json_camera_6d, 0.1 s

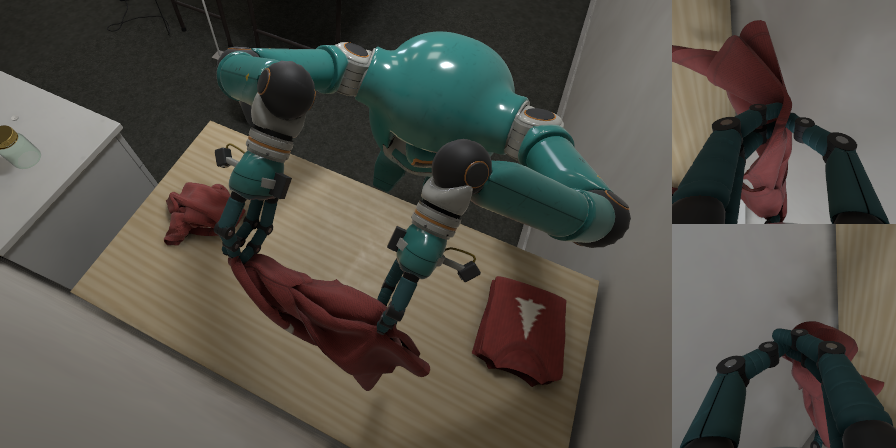R -146 38 559, -35 90 26, 42 -9 90, 0, tips 0 -1 142, 12 -4 141, -12 8 147. L 68 138 544, -38 89 24, -16 19 -97, 0, tips 0 7 143, 12 -7 145, -12 -8 145. Base. Camera 950, 1 -44 -90
{"right": {"position": [-0.146, 0.038, 0.559], "rotation": [-0.834, -0.426, 0.349, 0.424, -0.093, 0.901], "gripper": 0.000, "thumb": [0.000, -0.001, 0.142], "index": [0.012, -0.004, 0.141], "middle": [-0.012, 0.008, 0.147]}, "left": {"position": [0.068, 0.138, 0.544], "rotation": [0.908, 0.412, -0.072, -0.164, 0.192, -0.968], "gripper": 0.000, "thumb": [0.000, 0.007, 0.143], "index": [0.012, -0.007, 0.145], "middle": [-0.012, -0.008, 0.145]}, "base": [0.000, 0.000, 0.000]}

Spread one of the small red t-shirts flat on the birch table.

{"right": {"position": [-0.144, 0.035, 0.556], "rotation": [-0.766, -0.444, 0.465, 0.537, -0.044, 0.843], "gripper": 0.000, "thumb": [0.000, 0.017, 0.130], "index": [0.012, -0.013, 0.136], "middle": [-0.012, -0.014, 0.135]}, "left": {"position": [0.056, 0.135, 0.564], "rotation": [0.909, 0.416, 0.012, -0.095, 0.235, -0.967], "gripper": 0.000, "thumb": [0.000, 0.001, 0.141], "index": [0.012, -0.003, 0.143], "middle": [-0.012, -0.003, 0.143]}, "base": [0.000, 0.000, 0.000]}
